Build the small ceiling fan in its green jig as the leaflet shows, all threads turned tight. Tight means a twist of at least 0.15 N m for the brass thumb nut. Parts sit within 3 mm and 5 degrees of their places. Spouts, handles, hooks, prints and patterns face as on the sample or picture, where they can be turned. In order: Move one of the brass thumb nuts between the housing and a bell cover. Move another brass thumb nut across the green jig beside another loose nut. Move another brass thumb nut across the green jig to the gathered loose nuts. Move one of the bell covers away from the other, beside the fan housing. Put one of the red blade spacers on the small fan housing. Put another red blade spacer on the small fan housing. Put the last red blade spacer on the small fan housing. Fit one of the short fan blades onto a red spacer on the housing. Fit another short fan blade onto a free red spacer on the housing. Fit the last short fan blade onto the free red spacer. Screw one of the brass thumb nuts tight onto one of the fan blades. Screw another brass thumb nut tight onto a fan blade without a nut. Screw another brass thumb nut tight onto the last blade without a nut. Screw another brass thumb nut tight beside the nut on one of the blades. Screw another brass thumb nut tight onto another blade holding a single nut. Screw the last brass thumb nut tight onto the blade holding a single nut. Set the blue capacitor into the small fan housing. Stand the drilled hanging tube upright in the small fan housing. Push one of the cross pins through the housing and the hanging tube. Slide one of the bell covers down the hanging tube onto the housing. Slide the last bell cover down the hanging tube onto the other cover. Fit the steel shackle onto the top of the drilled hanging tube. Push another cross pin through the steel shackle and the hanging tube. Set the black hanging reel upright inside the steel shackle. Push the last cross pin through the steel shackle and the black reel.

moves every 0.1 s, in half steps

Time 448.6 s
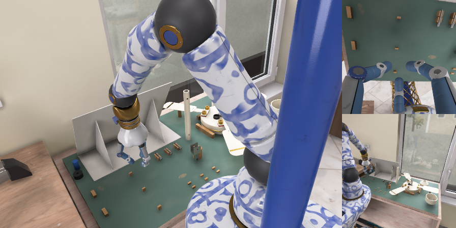C531 R462637410501599510598497518030t500477646i520512647m480512647e503523357

B500534500
B500531500
B500526500
B500522500
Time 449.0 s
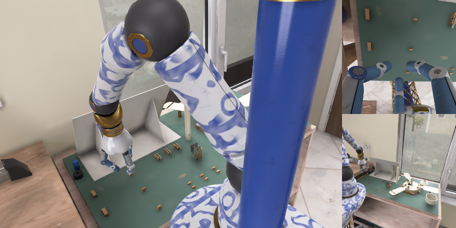C531 R451637402501599510598497518030t500477646i520512647m480512647e492523349

B500517501
B500513501
B500508500
hold
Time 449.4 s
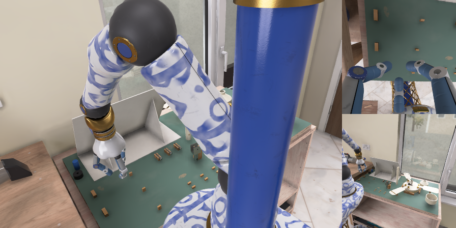C531 R447637399501599510598497518030t500477646i520512647m480512647e487523346

hold
hold
hold
hold
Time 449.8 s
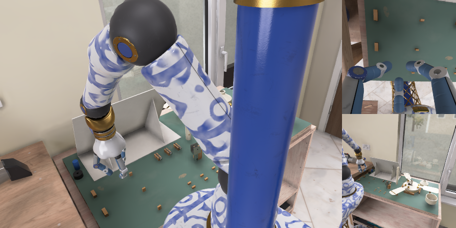C531 R447637399501599510598497518030t500477646i520512647m480512647e487523346

R488504508501492498500
R476508516503484497500
R466514525503478497500
R459516529505474498500
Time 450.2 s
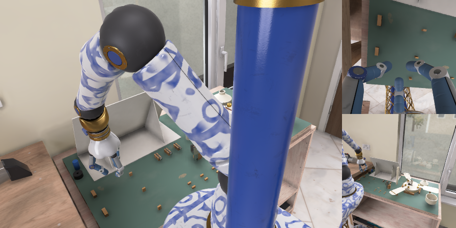C531 R441640403502599513595495530030t500477646i520512647m480512647e483526347

R452518535506470496500
R446520539507466494500
R443522542507462494500
R443522542507462494500t500499500i501500500m499500500
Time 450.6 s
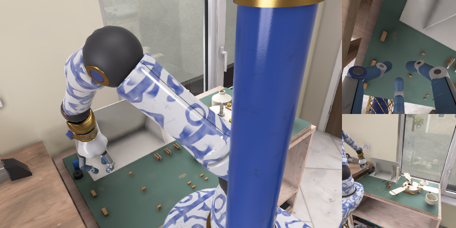C531 R430644412503598518584488553030t500477646i520512647m480512647e473534351

R443522542507464492500
R441522541507464492500m499501500
R441524541507462492500t500499500
R443522542507462492500t500499500i501501500m499501500
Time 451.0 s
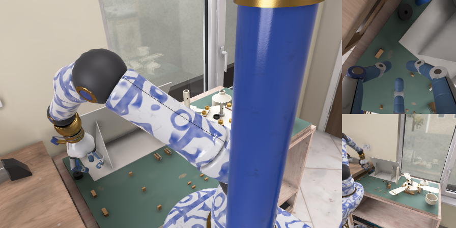C531 R417649421504597524565479573032t500476646i520512647m479512647e465544357

R443522540507464492500
R445522541506464491500t500499500i502501500
R445522543506462490500
R445522543506464490500t500499500m499500500
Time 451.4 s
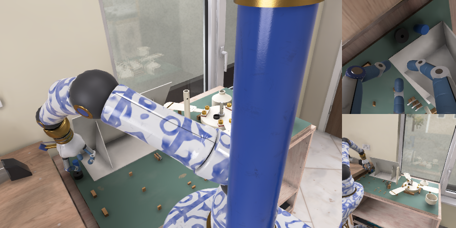C531 R405653430505596529542472586035t500475646i522513647m478513647e458556364

R448520540506464490500
R454520540506466491500
R462518537505472493500
R468516537505478493500
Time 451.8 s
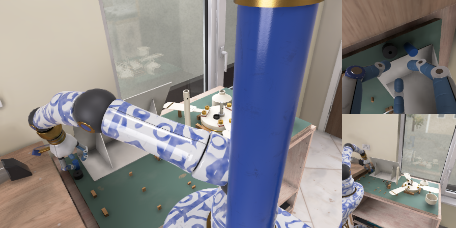C531 R396657438505594533519466592036t500474646i522513647m478513647e454569371

R470518538503488497500
R472520538
R476516534
R481512527
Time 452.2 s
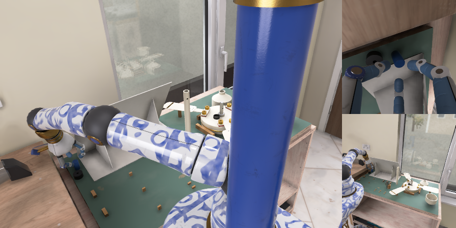C531 R390661446505594534515465592036t500474646i522513647m478513647e453584379

R490506513
hold
R499498502
hold
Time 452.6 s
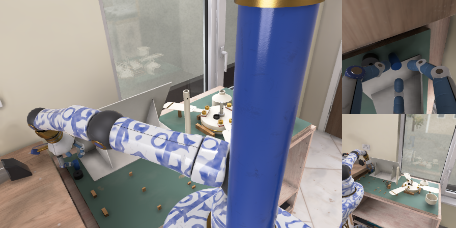C531 R390662447505594535515465592036t500474646i522513647m478513647e454589382

hold
R501506498
R501516498
R500520500
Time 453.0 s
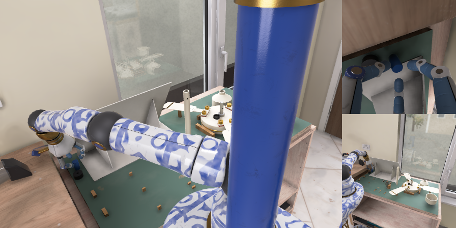C531 R390663447505594535515465592036t500474646i522513647m478513647e453590382

R502520501
R502518501
R502514501
R500508500
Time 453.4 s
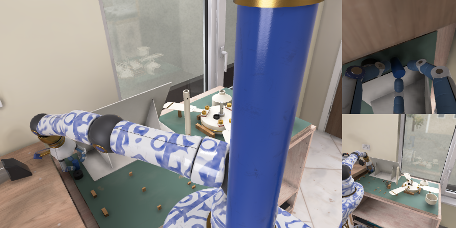C531 R390667447505594535515465592036t500474646i522513647m478513647e453592382

hold
R500500500500498500500
Rt500503500i497499500m503498500
R500498500t500508500i493496500m508496500
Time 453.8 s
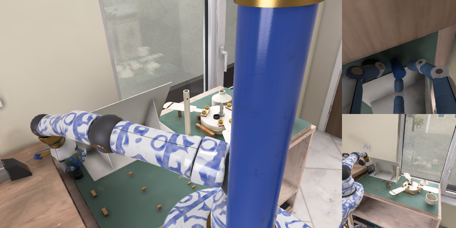C531 R390668447505594535515465593033t500476646i521512647m479512647e453592382

Rt500505500i496498500m504498499
Rt500506498i491495497m509495496
Rt500502500i498499500m503498500
Rt500504500i496498500m501500500
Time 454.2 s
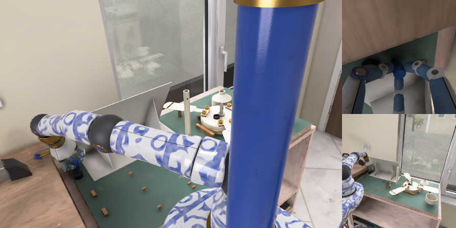C531 R390668447505594535515465593022t500481646i516510646m484509646e453592382

Rt500506498i492496497m507496497
Rt500513493i482489489m518490489
Rt500519489i475485482m525485482
Rm524487483
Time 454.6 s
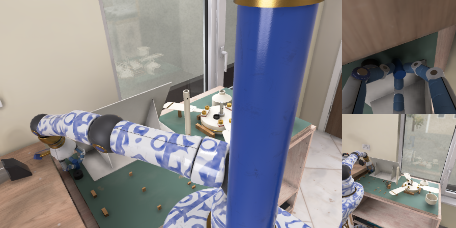C531 R390668447505594535515465593017t500483645i514508645m486508645e453592382

Ri477487484m523487485
Rm523488485
hold
R500498500
R500490500
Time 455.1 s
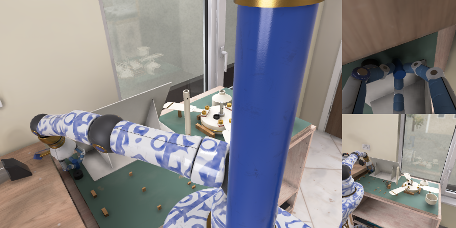C531 R390667447505594535515465593017t500483645i514508645m486508645e453592382

R503482499
R504474495
R508470490
R515470478
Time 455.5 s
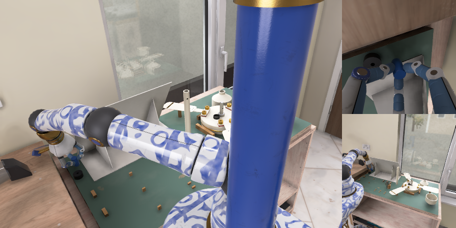C531 R391662446504594535515465593017t500483645i514508645m486508645e453585380

R524474466
R534476457498502499500
R542476452498504499500
R555474453497510501500
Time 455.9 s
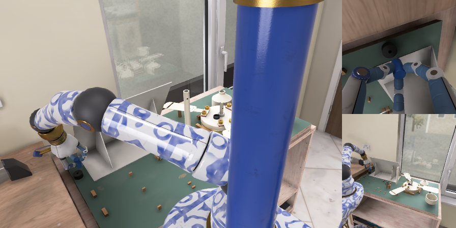C531 R398657436505594534516466592017t500483645i514508645m486508645e454568371

R567474460497516501500
R581474469497520503500
R590474478497522503500
R600470481495522502500
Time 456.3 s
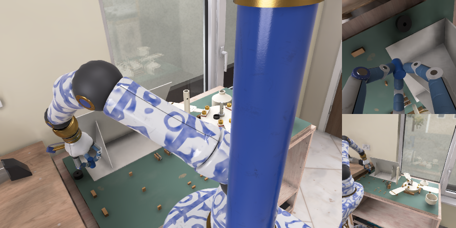C531 R413652431506595532529468590017t500483645i514508645m486508645e461551363

R604468483496522500500
R603470484496522500500
R598472487496520500500
R591472488496518500500
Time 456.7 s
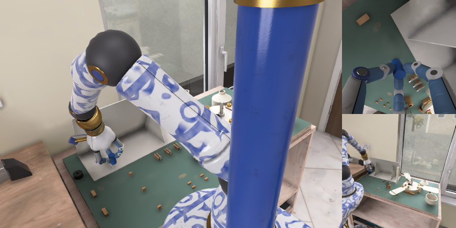C531 R435646427508596528543471586017t500483645i514508645m486508645e471537360

R585474491496518500500
R579476490496518499500
R576476491496516499500
R570478491496514499500m523489486
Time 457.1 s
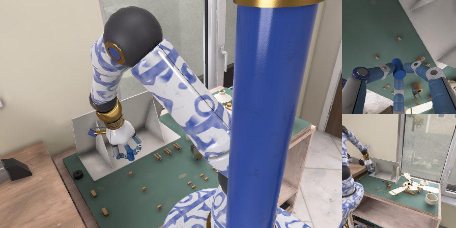C531 R455640424510597524554474580017t500483645i514508645m486508645e481528358

R565480493498514499500
R558484495498512499500
R554484493498510499500
R550484494498510499500
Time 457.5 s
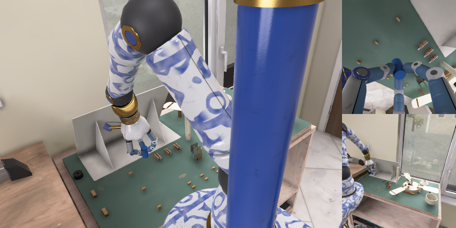C531 R467637423512597522561476576017t500483645i514508645m486508645e489523357

R543486493498510499500
R536488497498508499500
R531490497500506500500
R529492496500506500500
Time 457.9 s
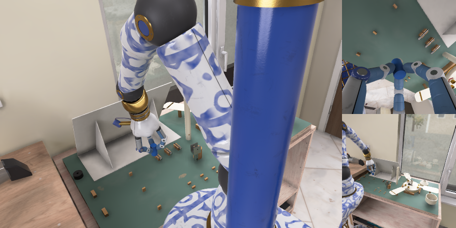C531 R475634422513597520565476572017t500483645i514508645m486508645e495520356

R526494495498506499500
R513494499
R504498500
hold
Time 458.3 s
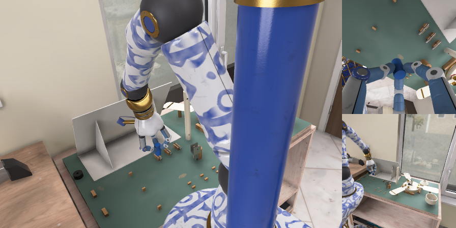C531 R477634421513597519566477571017t500483645i514508645m486508645e498519355

hold
hold
B500496500
B500489500
B500480500
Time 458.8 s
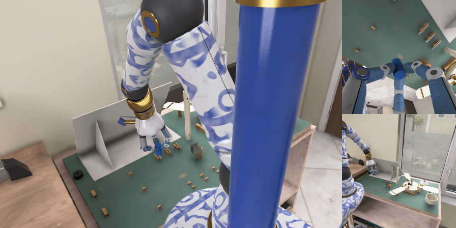C531 R478634422514597519566477571017t500483645i514508645m486508645e499519356

B500472500
B500465500
B500460500
B500454500
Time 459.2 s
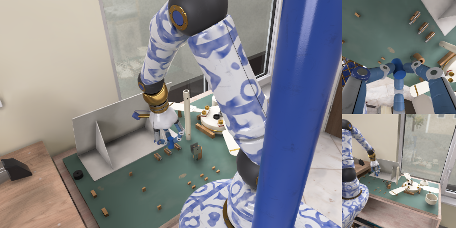C531 R490634430514597519566477571017t500483645i514508645m486508645e510519365

B500448500
B500444499
B500441499
B500441500
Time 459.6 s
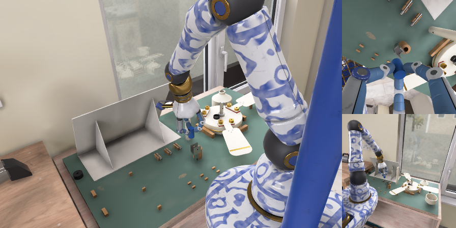C531 R507634442513597519567477571017t500483645i514508645m486508645e530519379

B500441500
B500441500
B500442500
B500446500
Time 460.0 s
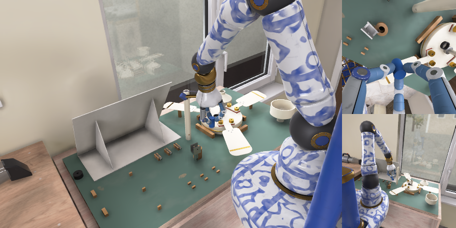C531 R530634459513597519567477571017t500483645i514508645m486508645e550519393

B500449500
B500454500
B500460499
B500467499
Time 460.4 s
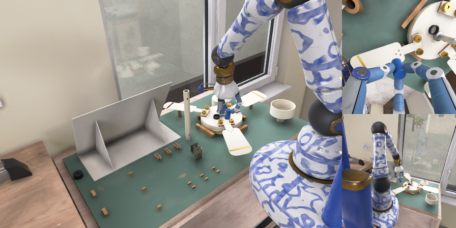C531 R546634471513597519567477571017t500483645i514508645m486508645e566519405

B500474500
B500482500
B500490500
hold
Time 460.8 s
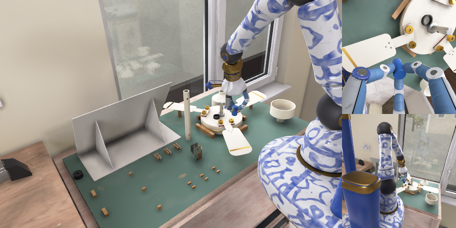C531 R553634476513597519567477571017t500483645i514508645m486508645e573519410

hold
hold
hold
R492506516500502500500
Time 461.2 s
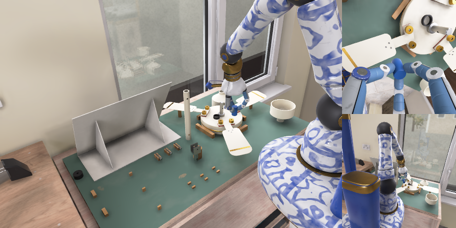C531 R553634475513597519567477571017t500483645i514508645m486508645e573519410

R483514532500506500500
R474522550500508500500
R470526561499510502500
R465530572499512502500
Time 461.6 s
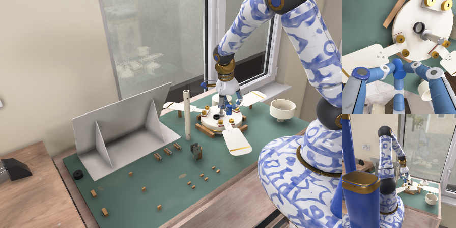C531 R548638485515597518570477567017t500483645i514508645m486508645e563525416

R464532576500512500500
R467534573500512500500
R475532563499510502500
R483528554501510503500
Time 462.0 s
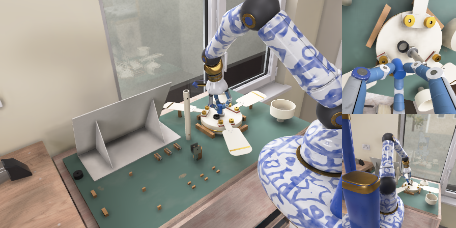C531 R542645500517597515576477561017t500483645i514508645m486508645e553536429

R490528541502510501500
R495526524t500518490i476488485m523490486
R498522510
R501512503
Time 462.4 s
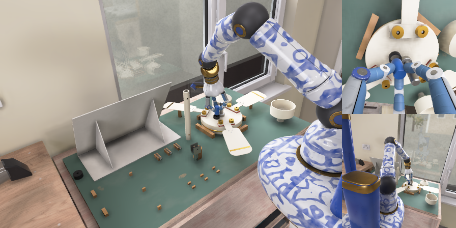C531 R540651506517597515579477557017t500484645i514509645m486508645e550543434

hold
hold
hold
R498500499
R496502499502502501500
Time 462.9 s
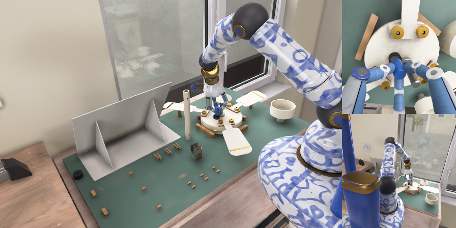C531 R540651506517597515579477557017t500484645i514509645m486508645e550543434

R496504499
R498506499
R500510500
R502512501
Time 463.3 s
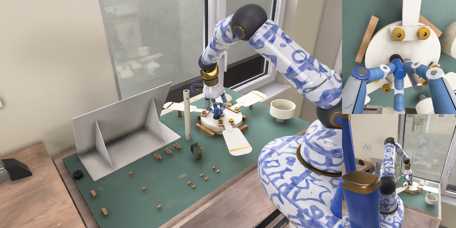C531 R540653506517597516579477556017t500484645i514509645m486508645e549543434

R502512501
R500512500
R500498500
R500494500
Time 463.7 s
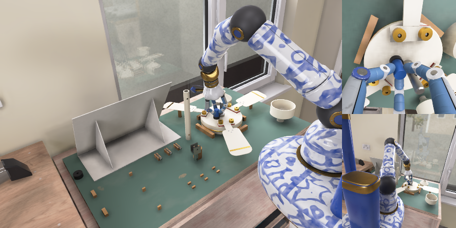C531 R540654506517597516579477556017t500484645i514509646m486509645e549544434

hold
hold
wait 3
R500498500
R500502500
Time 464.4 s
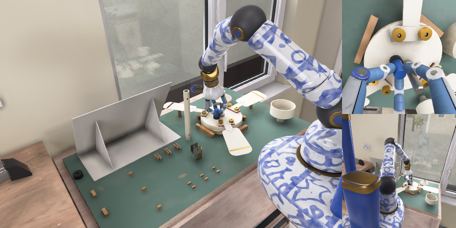C531 R540654506517597516579477556017t500484645i514509646m486509645e549544435

R500504500
R500506500
R500508500
R500510500
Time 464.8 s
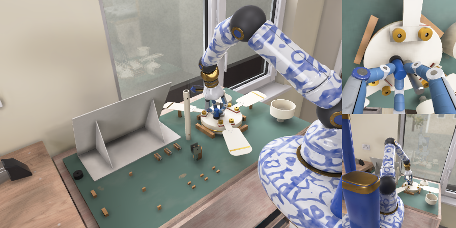C531 R540654506517597516579477556017t500484645i514509646m486509645e549544435

R500512500
R500512500
R500512500
R501512498
